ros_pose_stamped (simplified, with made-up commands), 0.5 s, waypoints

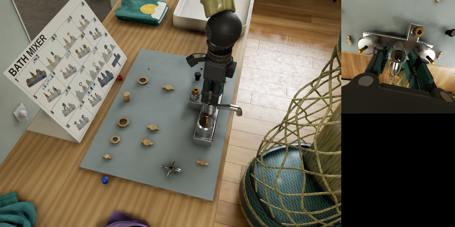R 543 -95 131, 0 0 -100, -62 -78 0, 44. Camera 845 462 797, -18 -60 -78, -96 29 0
pose: {position: {x: 0.5428, y: -0.0948, z: 0.1308}, orientation: {x: 0.944, y: -0.331, z: 0.001, w: 0.002}}
gripper: {position: 0.0438}

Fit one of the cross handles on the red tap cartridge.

pose: {position: {x: 0.5478, y: -0.0896, z: 0.1638}, orientation: {x: 0.944, y: -0.330, z: 0.001, w: 0.001}}
gripper: {position: 0.0628}
